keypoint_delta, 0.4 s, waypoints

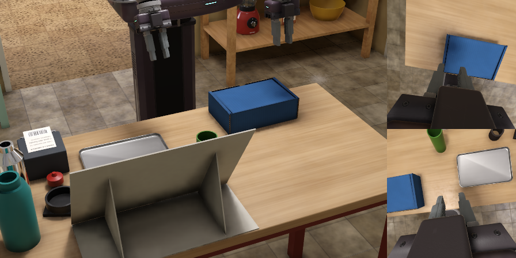R -112 717 1522, 19 88 -43, -92 0 -40, 30. L 257 721 1620, 7 98 -17, -92 0 -38, 30. Base. Camera 963, -1 54 84, 100 2 0

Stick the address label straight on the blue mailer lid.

R499500499499500501499501501 L499500499499500501499499501 B458419499
